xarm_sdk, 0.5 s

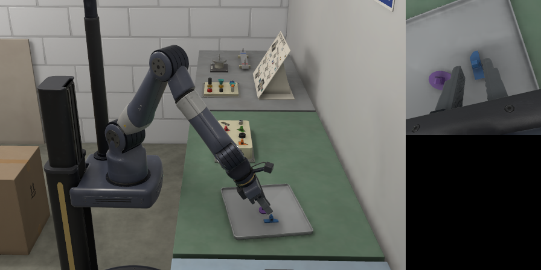R 548 -237 61, 54 8 -83, 14 -99 -1, 27. Base. Camera 399 -1549 930, -4 90 -43, 100 4 0
arm.set_servo_cartesian([547.6, -236.5, 61.3, -179.6, -33.4, 7.7])
arm.set_gripper_position(207)
base.move(0.0, 0.0, 0.0)

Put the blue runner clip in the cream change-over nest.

arm.set_servo_cartesian([563.6, -234.2, 30.9, -179.7, -33.4, 7.8])
